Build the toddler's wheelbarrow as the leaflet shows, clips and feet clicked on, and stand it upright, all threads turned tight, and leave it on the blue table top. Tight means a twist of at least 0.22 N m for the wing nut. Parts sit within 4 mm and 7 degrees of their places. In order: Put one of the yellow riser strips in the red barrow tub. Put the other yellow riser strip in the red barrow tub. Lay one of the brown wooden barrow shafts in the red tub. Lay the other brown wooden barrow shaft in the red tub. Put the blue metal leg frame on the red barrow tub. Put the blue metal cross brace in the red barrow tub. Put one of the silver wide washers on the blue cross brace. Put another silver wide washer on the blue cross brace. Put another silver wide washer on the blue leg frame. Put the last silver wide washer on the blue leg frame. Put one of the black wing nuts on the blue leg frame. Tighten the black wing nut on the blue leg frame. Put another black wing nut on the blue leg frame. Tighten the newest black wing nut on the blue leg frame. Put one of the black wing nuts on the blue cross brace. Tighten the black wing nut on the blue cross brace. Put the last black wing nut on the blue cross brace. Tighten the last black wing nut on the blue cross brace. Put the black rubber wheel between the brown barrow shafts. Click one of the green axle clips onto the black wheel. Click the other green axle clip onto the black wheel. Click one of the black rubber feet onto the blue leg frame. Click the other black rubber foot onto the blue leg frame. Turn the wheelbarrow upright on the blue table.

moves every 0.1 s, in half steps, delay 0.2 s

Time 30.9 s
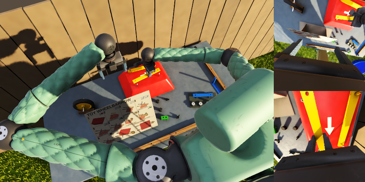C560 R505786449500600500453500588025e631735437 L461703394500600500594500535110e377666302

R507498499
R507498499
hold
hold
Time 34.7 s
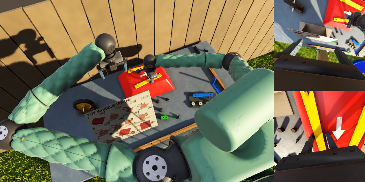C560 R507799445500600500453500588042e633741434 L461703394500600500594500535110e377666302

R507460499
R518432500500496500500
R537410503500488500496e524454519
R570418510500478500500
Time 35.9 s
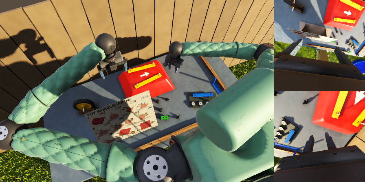C560 R551778452500600500417500556038e672723432 L461702394500600500594500535110e377666302

R628498518498460499500
R627498517498460499500
R629498516500458500500
R628498515500458500500
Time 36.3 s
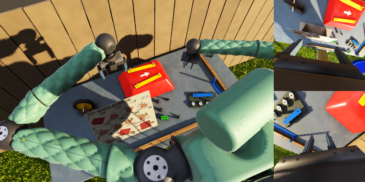C560 R577778455500600500405500530038e696714423 L461702394500600500594500535110e377666302

R625498516500460500500
R625502516500460500500e568456443
R620512516501460498500e560462446
R616530516501462498500e548472451
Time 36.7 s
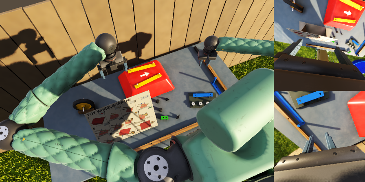C560 R604779459499600500400499500038e716704409 L462702394500600500594500535110e377666302

R608552514500464500500
R589576511500470500500
R564594507500478500500
R541608504500486500500
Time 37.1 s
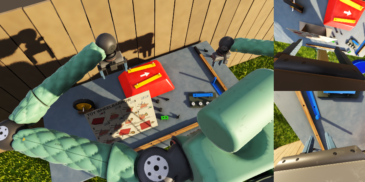C560 R628787463500600500404500473038e729697397 L462702394500600500594500535110e377666302

R522604500
R507576499503498499500
R501544498
R499518497
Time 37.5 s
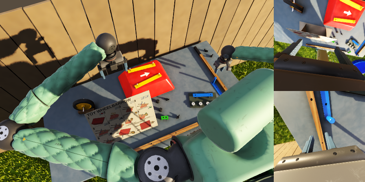C560 R636810464500600499406499465038e729701395 L462702394500600500594500535110e377666302

hold
R499498497
hold
hold
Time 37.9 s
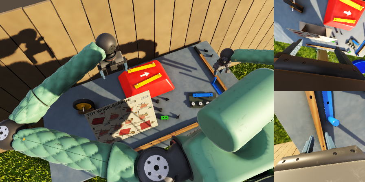C560 R636814464500600500406500465038e728704395 L462702394500600500594500535110e377666302

hold
R496496498
R495494497
hold
hold
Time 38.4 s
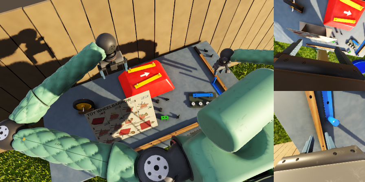C560 R636814464500600500406500465038e728704396 L462702394500600500594500535110e377666302

hold
R499514497e488506514
R499530497
R500536500
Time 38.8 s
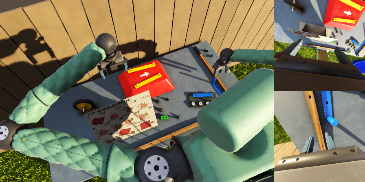C560 R636814464500600500406500465038e728704396 L462702394500600500594500535110e377666302

R501536498
R499530497500500500500
R499524497
R499512497
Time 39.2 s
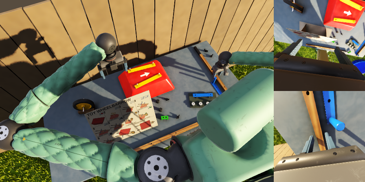C560 R636822464500600500406500465038e726707397 L462702394500600500594500535110e377666302

hold
hold
R499496497500500500462
hold
hold
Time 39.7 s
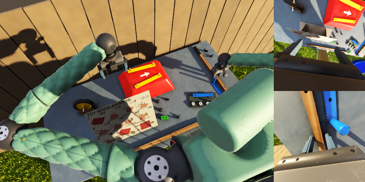C560 R636825464500600500406500465038e725708398 L462702394500600500594500535110e377666302

hold
hold
hold
R500478500
R498456499
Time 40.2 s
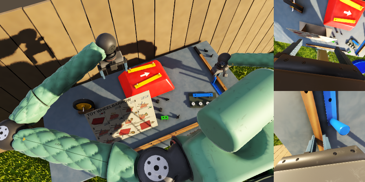C560 R636825464500600500406500465021e725708398 L462702394500600500594500535110e377666302

R495422497500498500500
R485394494500496500500
R472376492500490500500
R455376490500484500500
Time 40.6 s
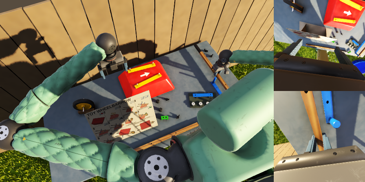C560 R635815464500600499407500464021e727705397 L462702394500600500594500535110e377666302

R436390484500478500500
R416402483502472501500e471494539
R398426478502464501500
R386446476500460500500
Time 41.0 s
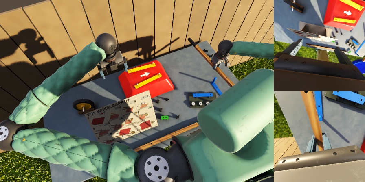C560 R624790462500600500413500452021e728699397 L462702394500600500594500535110e377666302

R379468472500458500500
R370480472500454500500
R373490471500454500500e405536577
R371494470500456500500
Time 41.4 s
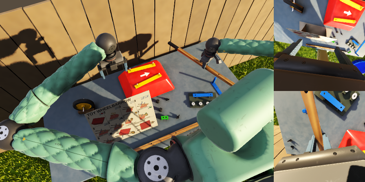C560 R600781457500600500431500428021e718702408 L462702394500600500594500535110e377666302

R370496472502456501500
R373498471501456503500
R373496471501454503500
R373494471502456501500e381524559
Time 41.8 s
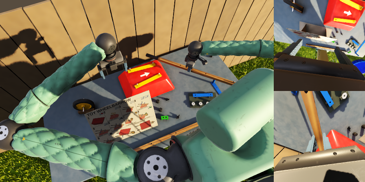C560 R573781451501600500459500409021e698710422 L462702394500600500594500535110e377666302

R373496471500456500500e375518556
R372496473500456500500
R374496472499454502500
R373496471501454503500
